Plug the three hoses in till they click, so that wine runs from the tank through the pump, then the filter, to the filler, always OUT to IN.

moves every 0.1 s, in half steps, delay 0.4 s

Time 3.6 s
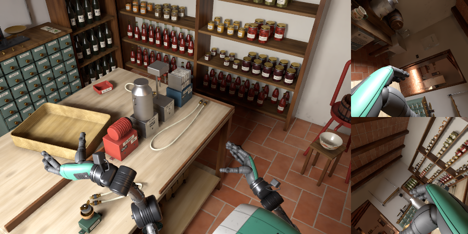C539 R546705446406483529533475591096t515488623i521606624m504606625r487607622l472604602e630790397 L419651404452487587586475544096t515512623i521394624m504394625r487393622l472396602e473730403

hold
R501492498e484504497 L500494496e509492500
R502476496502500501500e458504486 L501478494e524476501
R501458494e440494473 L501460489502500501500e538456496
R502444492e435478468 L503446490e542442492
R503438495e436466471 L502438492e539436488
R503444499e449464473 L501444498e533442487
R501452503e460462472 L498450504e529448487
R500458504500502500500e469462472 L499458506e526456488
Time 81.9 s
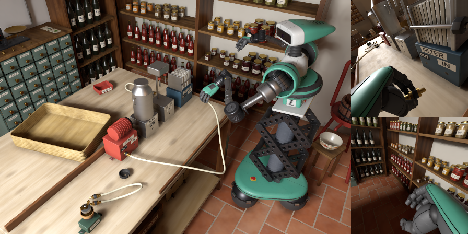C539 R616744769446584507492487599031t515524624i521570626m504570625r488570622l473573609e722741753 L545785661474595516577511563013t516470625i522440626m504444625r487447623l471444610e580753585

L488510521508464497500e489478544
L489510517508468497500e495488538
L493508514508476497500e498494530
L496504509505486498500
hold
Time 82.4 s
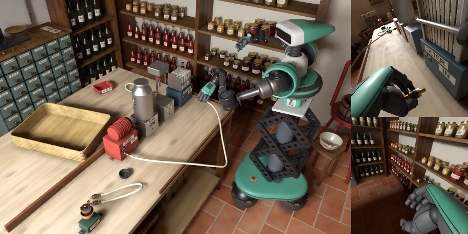C539 R616744769446584507492487599031t515524624i521570626m504570625r488570622l473573609e722741753 L541788665471595515557504582013t516470625i522440626m504444625r487447623l471444610e573743593

hold
L500498500500498500500
hold
L496500504500500500500
L487500509500504500500
L480498514498508499500
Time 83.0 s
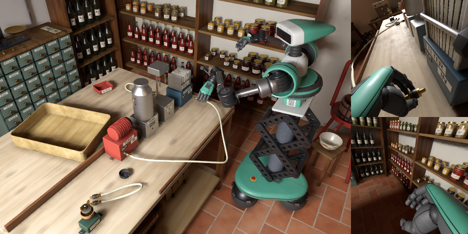C539 R616744769446584507492487599031t515524624i521570626m504570625r488570622l473573609e722741753 L540790667471594515545500589013t516470625i522440626m504444625r487447623l471444611e573741599

L476498517498510499500
L475498519499510497500
L474500516499510497500
L480498513
L490500506500502500500
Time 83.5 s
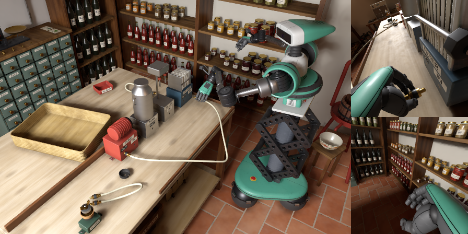C539 R616744769446584507492487599031t515524624i521570626m504570625r488570622l473573609e722741753 L537790669471595516548500588013t516470625i522440626m504444625r487447623l471444610e573741600

hold
hold
hold
L502498501
L501498503
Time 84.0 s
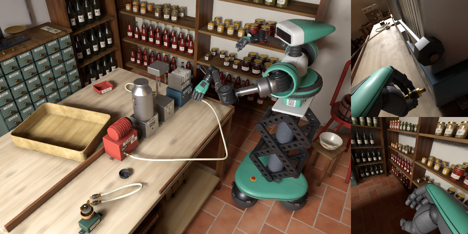C539 R616744769446584507492487599031t515524624i521570626m504570625r488570622l473573609e722741753 L532790673474595517555500584013t516470625i522440626m504444625r487447623l471444610e572739602

L497498505
L495498506
L493498505
L494498504
L494498504
L493498505
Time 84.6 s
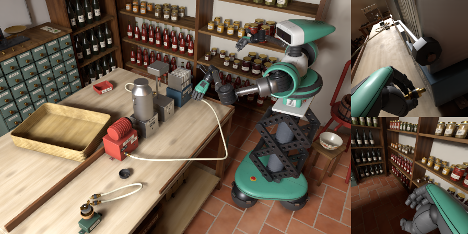C539 R616744769446584507492487599031t515524624i521570626m504570625r488570622l473573609e722741753 L532790673474595517555500584013t516470625i522440626m504444625r487447623l471444610e572739603

L493500505
L493500505
hold
hold
hold
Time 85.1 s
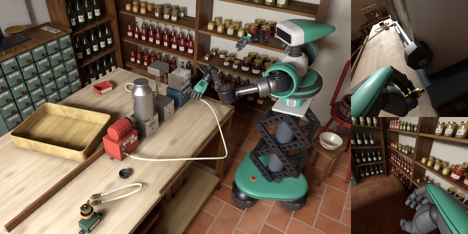C539 R616744769446584507492487599031t515524624i521570626m504570625r488570622l473573609e722741753 L530790674474595517555500584013t516470625i522440626m504444625r487447623l471444610e572739604

L493500505502500501500t504461483i498522491m501511495l502505498
L490500506502502501500t506454475i498527487m501513493l502506498
L488500507t506453474i499528487
L488500507m501514493r501503499
L486500511t506453474
L483500512501498503500
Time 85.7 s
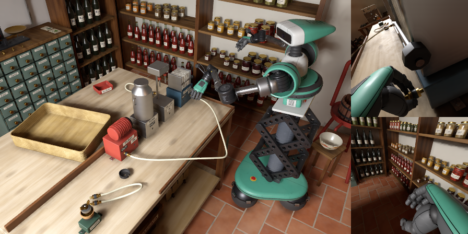C539 R617744769446584507492487599031t515524624i521570626m504570625r488570622l473573609e722741753 L530790675474595517555500583012t516469625i519440626m504444625r487447623l471444610e573739605

L480500513t506452473i499530486m503514493r501504499e498492513
L480500514
L479500516
L480498517m500516492r501509495
L478498518
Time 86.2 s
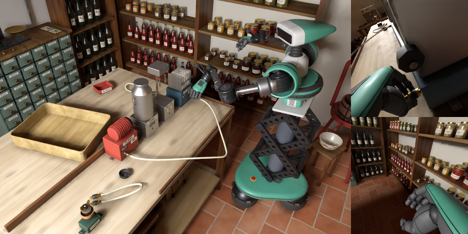C539 R617744769446584507492486599031t515524624i521570626m504570625r488570622l473573609e722741753 L528790676474595517556500583012t515469625i520440626m503445626r487447623l470445610e573739606

L481500515
L491500509
L498500504
L504500500
L509500495
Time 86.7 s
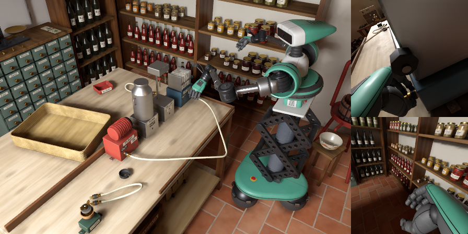C539 R617743768446584507492486599031t515524624i521570626m504570625r488570622l473573609e722741753 L527790676474595517556501583011t512469624i520441626m500445626r486448623l468445610e572738607

L509500495
hold
hold
L504500500500500500500t507451474i498529487r502507497
L502498501t505459481i499524490m504511494r501504498l504502499
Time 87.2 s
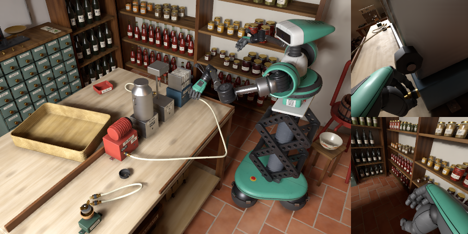C539 R616744769446584507492487599031t515524624i521570626m504570625r488570622l473573609e722741753 L528790676473595518556500583011t515469625i521441626m501446626r487449622l468445610e572739605

L504492500t502482495i499508497m503500498r500494500l503494500
L508484497t500504500i501492499m502486501r500486499l503485500
L520470487t500508500i503489499m501484500r500480500l502485500
L530454479t500509499i502490498m501486498r501485498l501489499
L537448471502502501500t500506500i501495500m501495499l501494499e493482465
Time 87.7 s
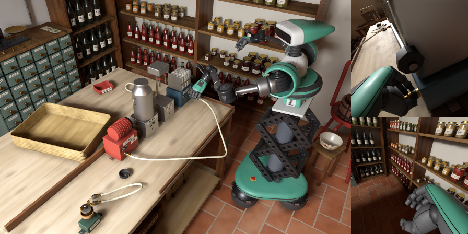C539 R616744769446584507492487599031t515524624i521570626m504570625r488570622l473573609e722742753 L528789676473594518557500582012t515470625i518440626m503445626r487447623l470444610e572739605

L533448469501506503500t500501500i500499500r501499499e492478458
L526442461502512505500i500501500r500501501l500499500
L519440456501520507500m500501500r500502501
L509438451504528511500i500501500
L501440449505534512500
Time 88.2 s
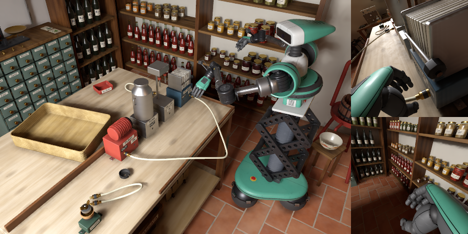C539 R616744769446584507492487599031t515524624i521570626m504570625r488570622l473573609e722741753 L535779671472594520558500582034t515477624i521429625m504429625r488428621l473427609e571735598

L494442448505536512500
L493442452505536513500
L493444452505536513500
L493446452505536513500
L492446454505536513500
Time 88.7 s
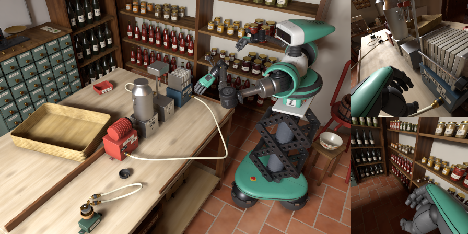C539 R616744769446584507492487599031t515524624i521570626m504570625r488570622l473573609e722741753 L537766661470591529573503568032t515477625i521430625m504430625r488430622l473427609e571730582

L491450455505534512500
L493456461505528509500
L494466471503522508500
L499480484502512505500
hold
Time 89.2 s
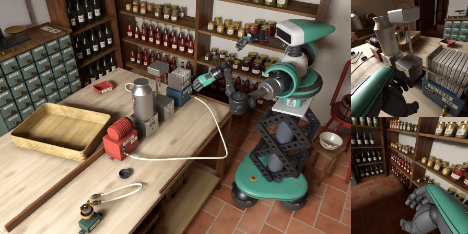C539 R616744769446584507492487599031t515524624i521570626m504570625r488570622l473573609e722741753 L534752649470586541590511542032t515477625i521430625m504430625r488430622l473427609e579722558

hold
hold
hold
L498500499
B502496503
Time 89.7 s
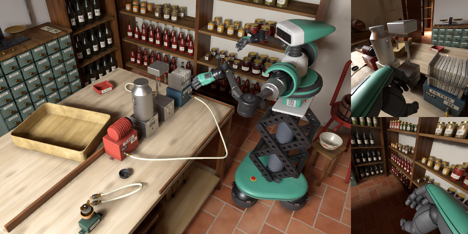C539 R616744769446584507492487599031t515524624i521570626m504570625r488570622l473573609e722741753 L534746644472584547594514531032t515477625i521430625m504430625r488430622l473427609e588717546

B505490509
B510482517
B514475525
B518468532
B522462538
B526456544
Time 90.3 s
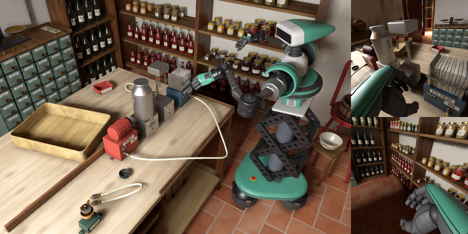C539 R615744770446584507491486599031t515524624i521570626m504570625r488570622l473573609e720741758 L534746644471584547594514533032t515477625i521430625m504430625r488430622l473427609e590717547

B529451549
B532446554
L500500504 B535442558
B537439562
B539436565
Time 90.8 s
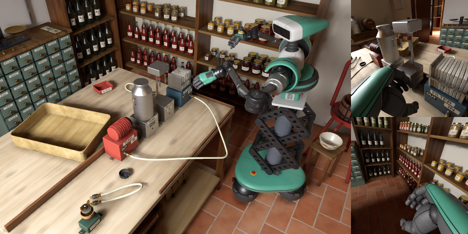C539 R602744780446584501480486597031t515524624i521570626m504570625r488570622l473573609e708741778 L535746646466584543589514542032t515477625i521430625m504430625r488430622l473427609e600717555

B540435566
B541434567
B540434567
B540434567
B539436565
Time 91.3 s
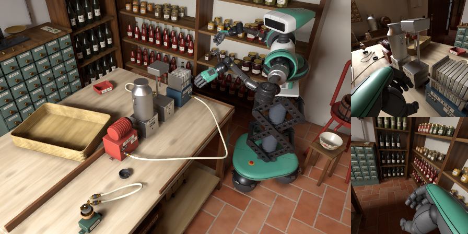C539 R574744795447584489461487591031t515524624i521570626m504570625r488570622l473573609e679741814 L536746651458584535579514560032t515477625i521430625m504430625r488430622l473427609e618717575

B538438562
B535441559
B533445555
B530450551
B526455545
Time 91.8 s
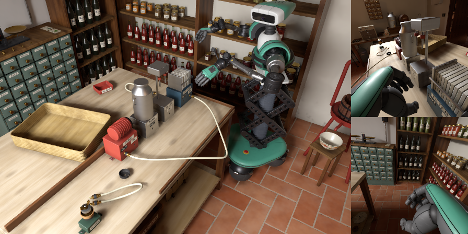C539 R536744806451584476439487578031t515524624i521570626m504570625r488570622l473573609e629741853 L536746656451584524562514578032t515477625i521430625m504430625r488430622l473427609e636717605

B522461539
B519467533
B515474526
B510481519
B506488511
